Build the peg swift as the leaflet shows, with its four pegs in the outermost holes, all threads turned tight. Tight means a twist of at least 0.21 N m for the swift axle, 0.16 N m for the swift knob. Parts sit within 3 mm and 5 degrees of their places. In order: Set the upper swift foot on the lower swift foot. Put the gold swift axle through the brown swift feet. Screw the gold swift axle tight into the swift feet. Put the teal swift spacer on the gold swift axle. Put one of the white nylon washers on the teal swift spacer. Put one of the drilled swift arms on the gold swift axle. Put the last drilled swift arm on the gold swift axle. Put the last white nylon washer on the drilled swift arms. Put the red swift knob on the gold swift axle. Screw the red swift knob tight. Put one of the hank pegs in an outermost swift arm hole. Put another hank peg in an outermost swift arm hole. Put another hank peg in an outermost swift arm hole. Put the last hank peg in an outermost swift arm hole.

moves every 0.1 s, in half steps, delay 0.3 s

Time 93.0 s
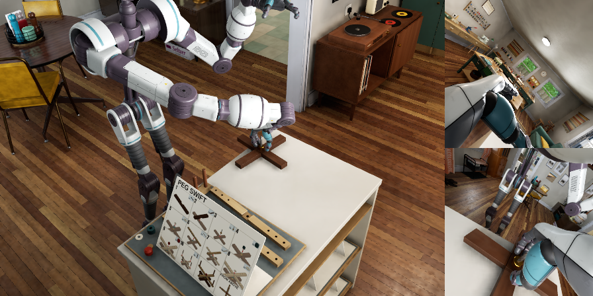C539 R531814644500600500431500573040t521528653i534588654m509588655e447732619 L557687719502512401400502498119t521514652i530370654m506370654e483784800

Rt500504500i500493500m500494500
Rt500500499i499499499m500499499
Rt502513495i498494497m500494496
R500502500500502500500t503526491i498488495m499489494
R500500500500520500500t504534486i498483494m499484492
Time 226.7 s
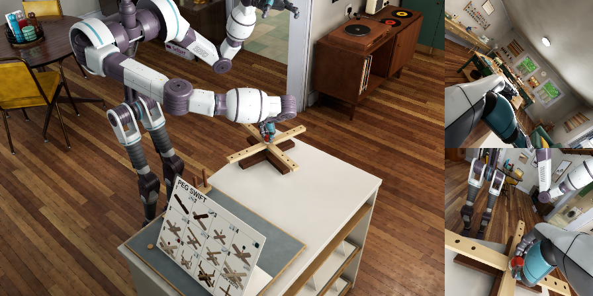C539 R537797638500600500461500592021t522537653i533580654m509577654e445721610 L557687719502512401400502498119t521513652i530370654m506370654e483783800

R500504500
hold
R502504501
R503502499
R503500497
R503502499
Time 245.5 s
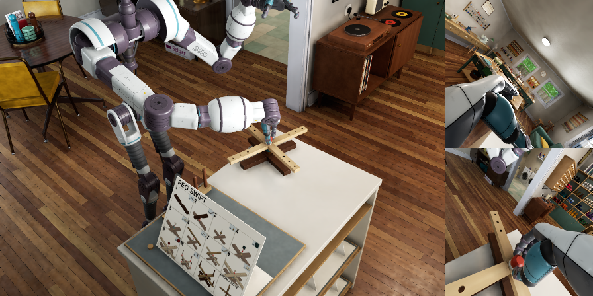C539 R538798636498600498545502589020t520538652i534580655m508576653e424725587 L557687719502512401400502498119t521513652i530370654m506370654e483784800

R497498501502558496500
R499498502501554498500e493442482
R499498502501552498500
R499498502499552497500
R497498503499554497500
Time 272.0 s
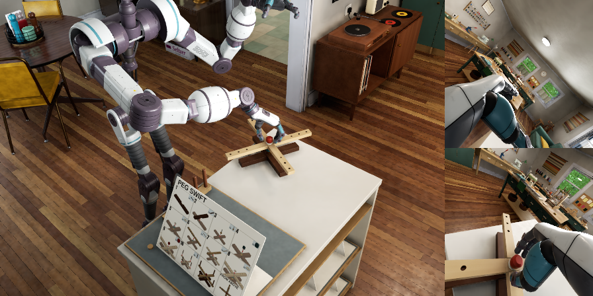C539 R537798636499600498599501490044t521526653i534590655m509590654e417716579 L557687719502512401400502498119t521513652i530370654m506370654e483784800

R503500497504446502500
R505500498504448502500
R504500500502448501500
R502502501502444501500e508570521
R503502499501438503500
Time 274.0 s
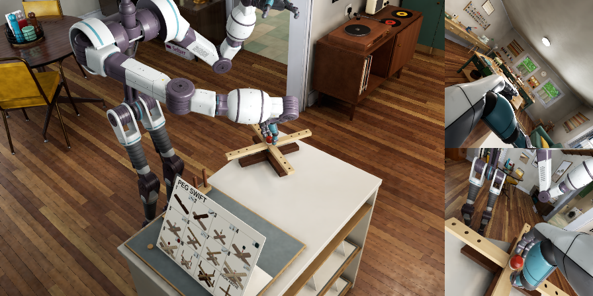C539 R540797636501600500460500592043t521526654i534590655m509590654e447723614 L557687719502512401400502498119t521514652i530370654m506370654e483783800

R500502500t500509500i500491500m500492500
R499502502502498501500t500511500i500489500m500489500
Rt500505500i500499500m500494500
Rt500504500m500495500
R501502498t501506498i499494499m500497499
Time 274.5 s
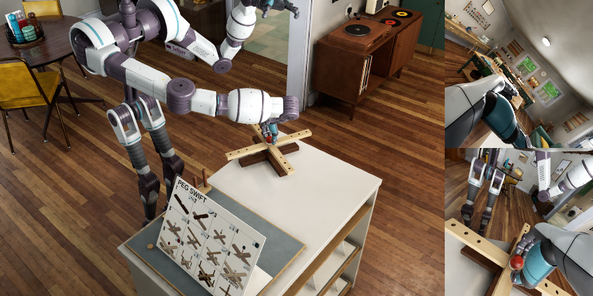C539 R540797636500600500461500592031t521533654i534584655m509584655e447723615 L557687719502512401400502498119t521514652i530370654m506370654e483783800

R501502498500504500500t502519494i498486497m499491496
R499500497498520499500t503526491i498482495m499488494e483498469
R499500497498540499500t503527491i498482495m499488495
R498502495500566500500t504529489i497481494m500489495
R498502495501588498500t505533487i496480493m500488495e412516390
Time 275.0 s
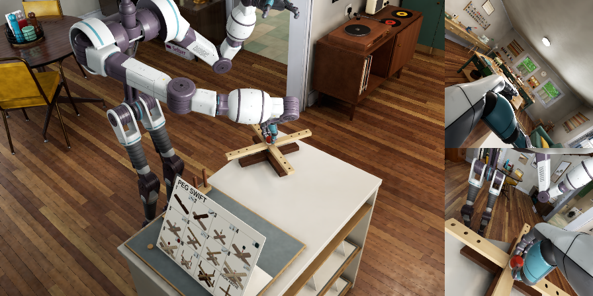C539 R540798637499600500463500593022t521538653i534582655m509578654e446723613 L557687720502512401400502498119t521514652i530370654m506370654e483783800

R496502494502596496500t506534486i496479493
R495500496502594494500m499488495e409496404
R495500496502582494500e427472423
R494500498502572496500
R496500498502566496500t506531488i496480493m500489495
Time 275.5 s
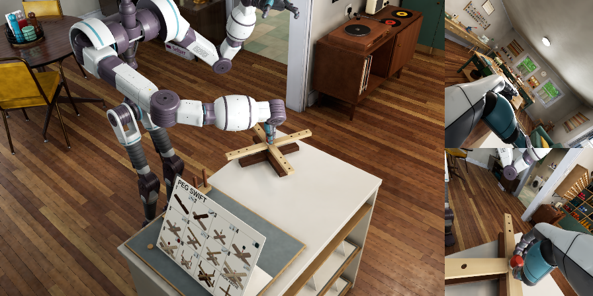C539 R539798636498600499532502595020t520539653i535581655m509576653e426724589 L557687719502512401400502498119t521514652i530370654m506370654e483784800

R497500501502562496500e473450467
R497498501501556498500t506530489m500490496
R497498503501554498500e487472486
R497500503499554497500e479518489
R496500505498560499500e476562496
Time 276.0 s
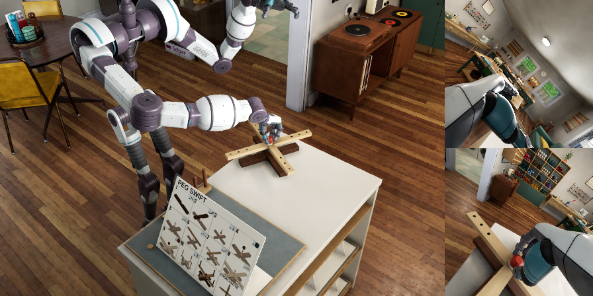C539 R538798636499600500582501557019t520539653i536581655m509576653e418712579 L557687719502512401400502498119t521513652i530370654m506370654e483784800

R496500505498566499500t507529489i496481494m500490496e477594508
R498500504499568497500e483604519
R499500502499560497500t507529490
R499500502498548499500
R501500503496526498500
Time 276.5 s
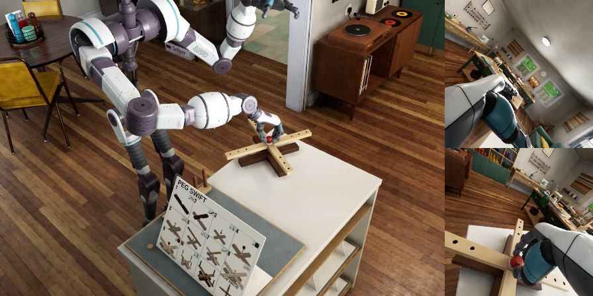C539 R538798636499600500600501506020t520539653i536581655m509576653e412729579 L557687719502512401400502498119t521513652i530370654m506370654e483784800

hold
Rt505525491i496482494m499493497
Rt505521493i496484495m500495498
R502500501500502500500t505520494i496485496m500496499
R502502501t505521493i496484495m500495498
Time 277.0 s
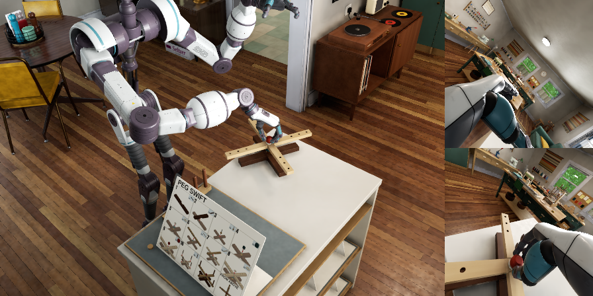C539 R537798636500600500597500478020t521539653i536581655m509576653e413733581 L557687719502512401400502498119t521514652i530370654m506370654e483783800

R500504500t505523493i497483495m500494498
Rt506526491i497481494m500492497
R500506500499502502500t506530489i497479493m500491496
R500506500499516502500t506534486i496477492m500489495
R499506502500530500500t506534487
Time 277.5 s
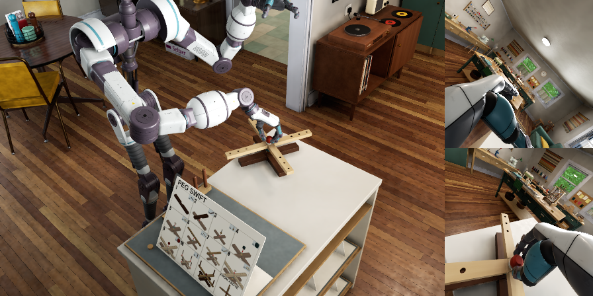C539 R537798636500600500597500477020t521538653i535582655m508576653e413733582 L557687719502512401400502498119t521514652i530370654m506370654e483783800

R499506502500538500500
R501506503500538500500
R501504503499538502500
R501504503497538501500t507532487m499490496
R500506504497538501500
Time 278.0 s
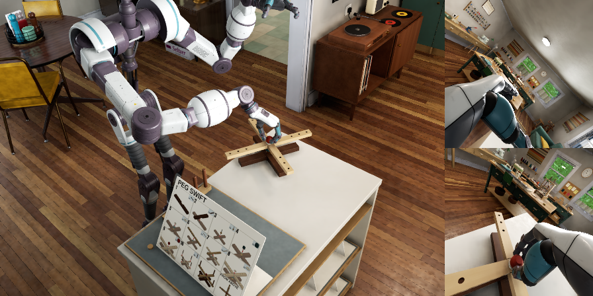C539 R537798636500600500590500456019t521539653i535581655m509576653e416737585 L557687719502512401400502498119t521514652i530370654m506370654e483784800

R500506504498538499500
R501504503500538500500t508531488i496478492m500491496
R501504503499536502500
R501506503497522501500
hold
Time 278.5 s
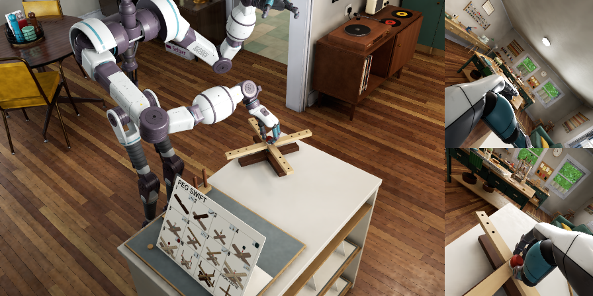C539 R537798637500600500570500428019t519539652i535581655m508576653e422741593 L557687719502512401400502498119t521514652i530370654m506370654e483784800

R500504500499502502500t511532488i495478493m500489496
hold
hold
hold
hold
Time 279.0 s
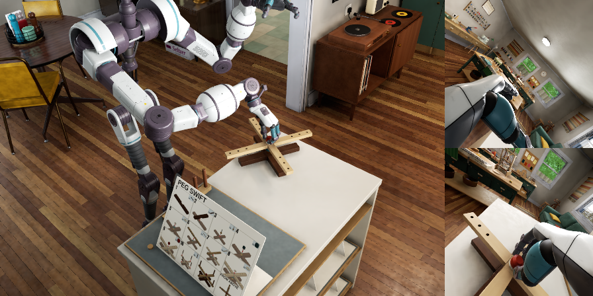C539 R537798637500600500560500420019t518539652i536581655m509577653e424742595 L557687719502512401400502498119t521514652i530370654m506370654e483784800

R500506500500504500500t511530489i495479492m499490496
R500508500500514500500t512530489
R500508500499522502500
R500508500499518502500
R500510500t512532488i495477492m500489496
Rt513533487
Rm500488496
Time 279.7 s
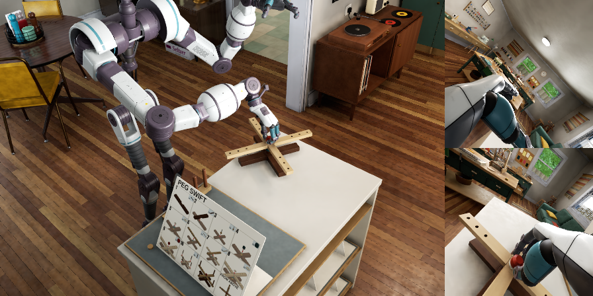C539 R538798637500600500552500415019t518539652i535581655m508577653e426743598 L557687719502512401400502498119t521514652i530370654m506370654e483784800

hold
hold
hold
R500502500502488501500t510524492i496483495m500492497
R500504500502474501500t503507498i499495499m500498499
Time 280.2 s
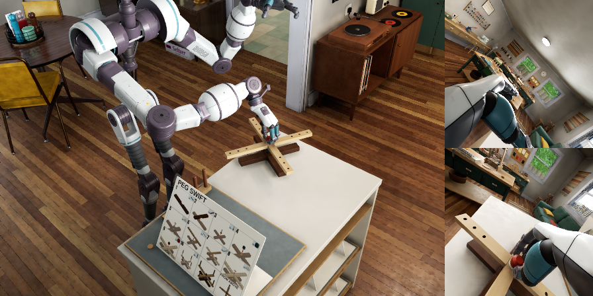C539 R537798637500600499551500414019t519539652i535581655m509576654e426744598 L557687719502512401400502498119t521514652i530370654m506370654e483784800

R500502500499470502500t499500500i501500500m500501500
R500498500499474502500t498500500i501500500
R500496500502482501500t497500499i500500499m500502500
R500492500t499499499m500502500
R502480501500496500500t499497499i499502499m500504500e499484493
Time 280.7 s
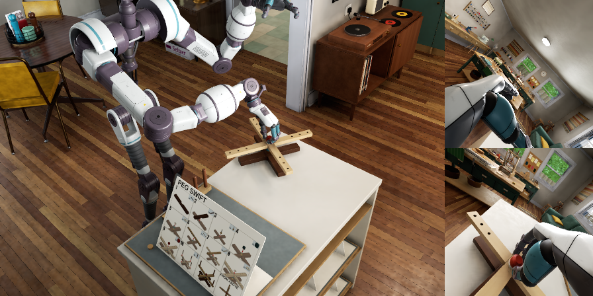C539 R537798637499600499567500426023t520537653i536584655m508577654e423742594 L557687719502512401400502498119t521514652i530370654m506370654e483784800

R500464500499498497500t501492501i499506500m500509501e502478490
R494446499499500487500t502489501i498509500m500512501e487482479
R485440496496500474500t502492501i499506500m500509500e467492466
R472434484490494458500i499501500e438498447
R458440477485486448500t501499500m501501500e408508434
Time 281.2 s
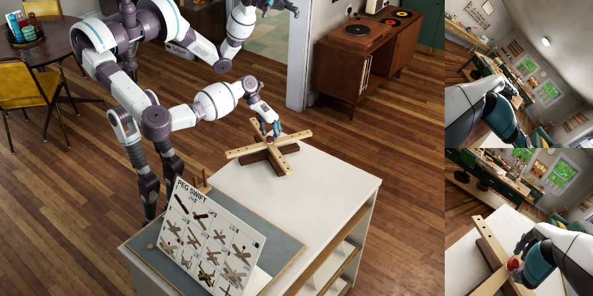C539 R537790637503600499570497429037t519530653i534589655m508586654e421739590 L557687720502512401400502498119t521513652i530370654m506370654e483784800

R444452469481482444500e390516433
R437456464476480444500e381516438
R429466458470480448500e374514444
R421470451465478454500e368506447
R411472440462478473500e363480445
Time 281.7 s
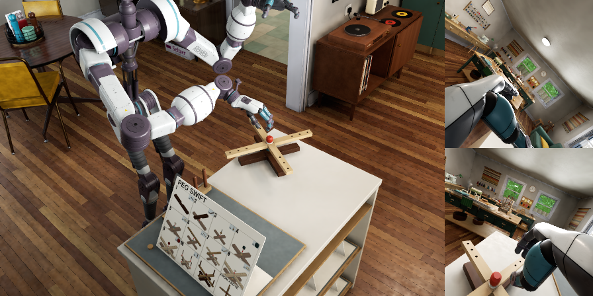C539 R529775631543590489568460439044t521526653i533591655m509591654e404739578 L557687719502512401400502498119t521514652i530370654m506370654e483784800

R401476431463478490500e363452445
R400480424464478508500e364424448
R400488420466478523500e366406453
R405494418475478537500e375386461
R410504420486478548500e390374472
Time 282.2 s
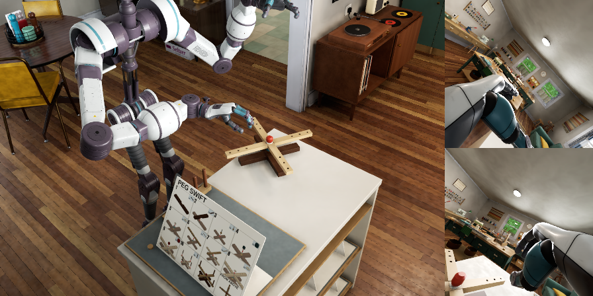C539 R507765616568569475563428471044t521526653i533590655m509590654e369736563 L557687719502512401400502498119t521513652i530370654m506370654e483784800

R422508429496480550500e413374484
R434514437505482550500
R444520443510484548500
R452526449513486545500
R459534454518490540500
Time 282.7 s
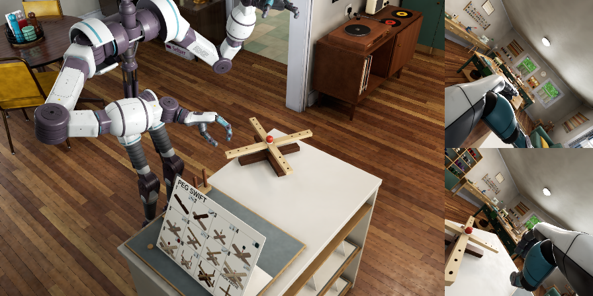C539 R481767595542587475590456498044t521526653i533590655m509590654e336702554 L557687719502512401400502498119t521514652i530370654m506370654e483784800

R464540456521494537500e516418503
R469552461522498536500e530440502
R479560469519500532500e535478500
R489556480515500522500e531500498
R496542489510500513500e525504498
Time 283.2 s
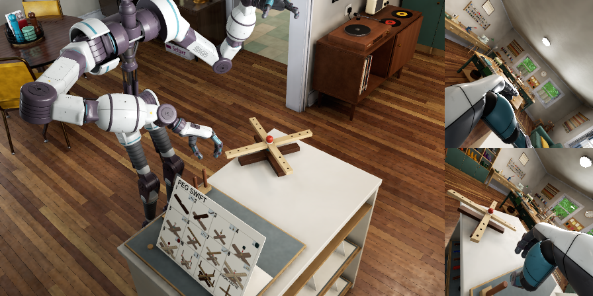C539 R469778584511599492599489503044t521526653i533590655m509590654e336683555 L557687719502512401400502498119t521513652i530370654m506370654e483784800

R498522495
R498504499501500503500
hold
hold
R500502500
